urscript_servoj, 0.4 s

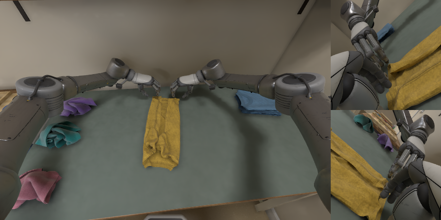R joints 75 40 -95 54 -17 50 79, 744 -77 830, 9 27 -96, 1 96 27, 43, tips 14 22 134, 25 80 135, 7 80 135, -11 81 132. L joints 73 38 -91 48 -21 54 80, 755 79 829, 9 -27 -96, 0 96 -27, 43, tips 14 -22 134, 25 -80 135, 7 -80 135, -12 -81 132. Torso joints 642. Base. Head 0 46. Camera 139 0 1342, 69 0 -72, 0 -100 0
servoj([1.3058, 0.7042, -1.6628, 0.9407, -0.2911, 0.8708, 1.3757]) # right
rq_move(150) # right
set_thumb([0.014, 0.022, 0.134]) # right
set_index([0.025, 0.080, 0.135]) # right
set_middle([0.007, 0.080, 0.135]) # right
set_ring([-0.011, 0.081, 0.132]) # right
servoj([1.2773, 0.6593, -1.5833, 0.8326, -0.3669, 0.9496, 1.3915]) # left
rq_move(150) # left
set_thumb([0.014, -0.022, 0.134]) # left
set_index([0.025, -0.080, 0.135]) # left
set_middle([0.007, -0.080, 0.135]) # left
set_ring([-0.012, -0.081, 0.132]) # left
set_torso([0.642])
set_base([0.000, 0.000, 0.0000])
set_head([0.0012, 0.8010])

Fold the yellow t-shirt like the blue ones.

servoj([1.2960, 0.6847, -1.6821, 0.9431, -0.3077, 0.8592, 1.3842]) # right
servoj([1.2712, 0.6164, -1.6052, 0.7862, -0.3726, 0.9530, 1.3962]) # left
set_ring([-0.012, -0.080, 0.132]) # left
